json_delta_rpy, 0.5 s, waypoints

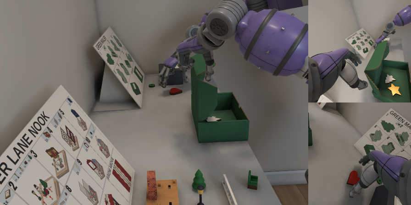R 640 -346 831, 1 2 -100, 93 37 2, 94, tips 15 -8 124, 24 101 126, 6 101 125, -10 40 66. L 602 81 1014, -7 -31 -95, -66 72 -19, 62, tips 15 -8 124, 24 -85 125, 7 -85 125, -10 -40 67. Base. Camera 707 864 1273, 2 -92 -40, -100 1 -7

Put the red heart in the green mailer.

{"right": {"position": {"x": 1.7, "y": -2.9, "z": -33.5}, "rotation": {"roll": -0.1, "pitch": 0.0, "yaw": 0.0}, "grip": 0.58, "thumb": {"thumb_x": 0.2, "thumb_y": 20.5, "thumb_z": 0.3}, "index": {"index_x": -0.1, "index_y": -19.7, "index_z": 0.2}, "middle": {"middle_x": -0.1, "middle_y": -21.4, "middle_z": 0.0}, "ring": {"ring_x": 0.0, "ring_y": 0.4, "ring_z": 0.3}}, "left": {"position": {"x": 0.0, "y": 0.1, "z": 0.0}, "index": {"index_x": -0.1, "index_y": -0.2, "index_z": -0.3}, "middle": {"middle_x": 0.0, "middle_y": -0.2, "middle_z": 0.0}, "ring": {"ring_x": 0.0, "ring_y": 0.0, "ring_z": 0.3}}}
